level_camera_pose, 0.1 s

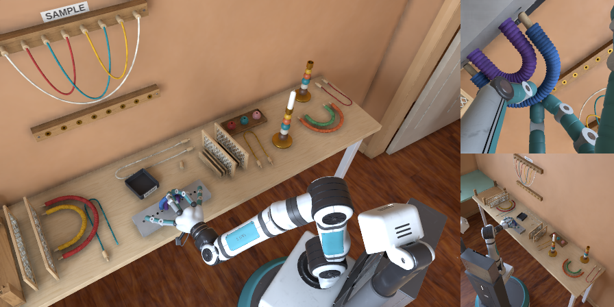R -151 1064 655, -60 2 80, 1 -100 3, 12, tips 0 -15 147, 105 -34 136, 8 11 146, -8 11 146, -105 -34 136. Base. Camera 1178, 3 78 62, 100 -4 0
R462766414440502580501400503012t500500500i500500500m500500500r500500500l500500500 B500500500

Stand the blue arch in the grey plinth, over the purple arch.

R462767414440503580500400504000t500502499i500499501m499499499r502497499l499500499
